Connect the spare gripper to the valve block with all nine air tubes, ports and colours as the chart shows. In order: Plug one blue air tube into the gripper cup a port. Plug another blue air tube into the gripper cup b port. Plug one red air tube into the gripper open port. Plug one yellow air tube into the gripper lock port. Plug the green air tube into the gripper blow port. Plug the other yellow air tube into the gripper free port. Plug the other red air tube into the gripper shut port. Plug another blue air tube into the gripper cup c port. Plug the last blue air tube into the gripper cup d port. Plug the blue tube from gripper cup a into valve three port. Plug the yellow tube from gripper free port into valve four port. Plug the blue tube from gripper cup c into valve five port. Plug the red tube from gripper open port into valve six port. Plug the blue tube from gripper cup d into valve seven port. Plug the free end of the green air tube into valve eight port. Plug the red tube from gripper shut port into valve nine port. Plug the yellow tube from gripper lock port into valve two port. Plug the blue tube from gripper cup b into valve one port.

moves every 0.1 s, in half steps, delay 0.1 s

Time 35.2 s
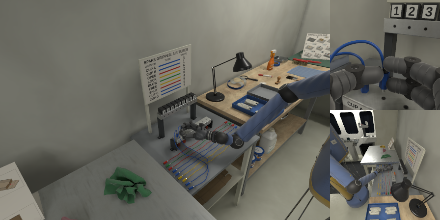C533 R507703499411502545545500589001t500486659i515506661m485513661e668649500

hold
hold
hold
hold
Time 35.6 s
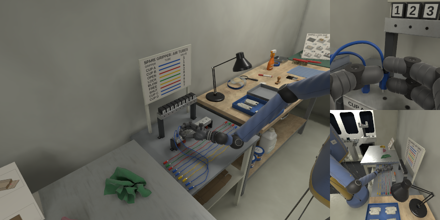C533 R507703499411502545545500589001t500486659i515507661m485513661e668649500

hold
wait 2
R502504498500500498500
R502508500
R500508500502500498500
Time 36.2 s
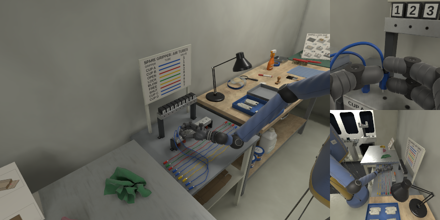C533 R508703499411503545545500589001t500486659i515507661m485513661e668648500

R500508498
R500508498
R500508498
R501508496
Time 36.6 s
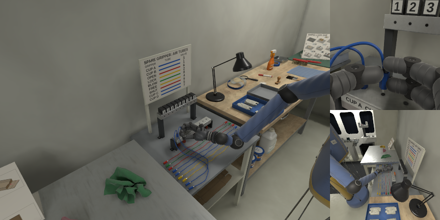C533 R508705500411503545545499589001t500486659i515507661m485513661e668649499

R501510496
R499510496
R499512496e513494506
R501514496
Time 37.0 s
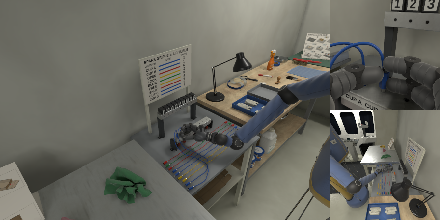C533 R507706500411503545545499589001t500486659i515506661m485513661e668650499

R501518496500500498500
R501520496
R501520496
R501518496
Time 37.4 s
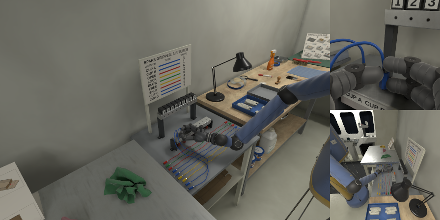C533 R507708500411503545545499589001t500486659i515506661m485513661e667650498

hold
hold
R499506494i500488493
R499502494t500511493i500491494m500490494
R499500494t500504497i500500497m500497497
